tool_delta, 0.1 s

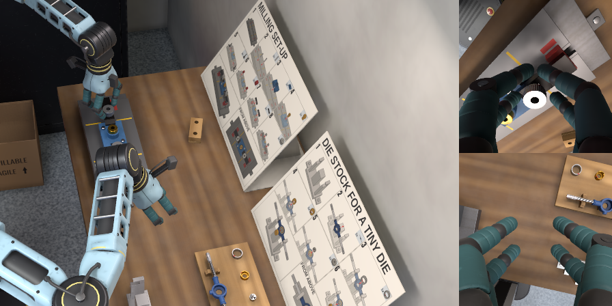R -36 1351 973, 37 90 21, 50 -1 -87, 38, tips 19 -27 131, 19 27 131, -19 27 131, -19 -27 131. L -204 1440 1341, 1 100 0, 46 0 89, 3, tips 19 9 131, 19 -9 132, -19 -26 131, -19 25 131. Base. Camera 2387, 7 76 64, 100 -8 0

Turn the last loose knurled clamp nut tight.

R500500500500500500501t500500499i500500500m500501500r500500500 L497489500500500426501t500500500i500500500m500500500r500500500 B500500500
